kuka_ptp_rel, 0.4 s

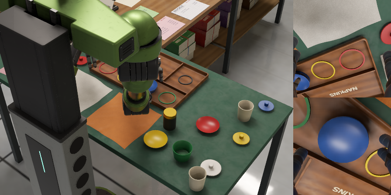R joints -42 23 82 -41 -104 -96, 511 76 844, 0 0 -100, -61 79 0, 112, tips 0 -65 146, 12 64 147, -12 64 147. L joints 11 -7 134 -29 -97 -143, 402 336 923, 0 -1 -100, 51 86 0, 126, tips 0 75 145, 12 -74 147, -12 -74 147. Torso joints 606. Base. Camera -735 -890 2168, 58 45 -67, 61 -79 -1

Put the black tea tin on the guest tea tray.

R: PTP_REL {A1 1.55, A2 -3.80, A3 15.58, A4 -2.07, A5 -5.82, A6 -11.37}
R: GRIP(105.9)
R: SET_thumb({thumb_x 0.0, thumb_y 1.5, thumb_z -0.2})
R: SET_index({index_x 0.0, index_y -1.1, index_z 0.0})
R: SET_middle({middle_x 0.0, middle_y -1.9, middle_z -0.2})
